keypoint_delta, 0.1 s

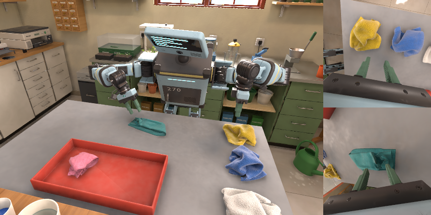R -139 588 969, 43 88 -19, -83 47 30, 48. L 371 482 805, 1 100 1, -29 1 -96, 40. Base. Camera 1476, 1 50 86, 100 -2 0

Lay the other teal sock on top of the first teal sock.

R528482487481522512464508512 L500500500 B500500500
